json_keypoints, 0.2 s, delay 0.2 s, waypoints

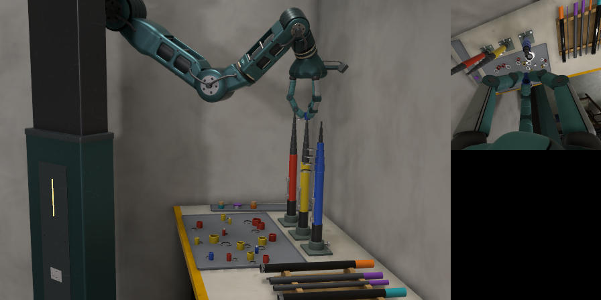R 292 -481 386, 2 -2 -100, -100 2 -2, 11, tips 0 -13 152, 12 7 151, -12 7 152. Base. Camera -1062 -1232 548, 79 59 -17, 61 -80 1
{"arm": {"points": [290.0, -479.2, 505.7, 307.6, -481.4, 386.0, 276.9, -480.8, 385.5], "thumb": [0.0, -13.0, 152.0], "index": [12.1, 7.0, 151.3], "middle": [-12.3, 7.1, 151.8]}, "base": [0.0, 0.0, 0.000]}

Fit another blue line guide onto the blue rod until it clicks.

{"arm": {"points": [305.8, -508.7, 520.6, 316.0, -509.3, 400.6, 296.0, -509.8, 400.6], "thumb": [0.0, -5.5, 148.4], "index": [2.3, 1.7, 146.1], "middle": [-2.6, 1.8, 146.5]}, "base": [0.2, 0.0, 0.001]}
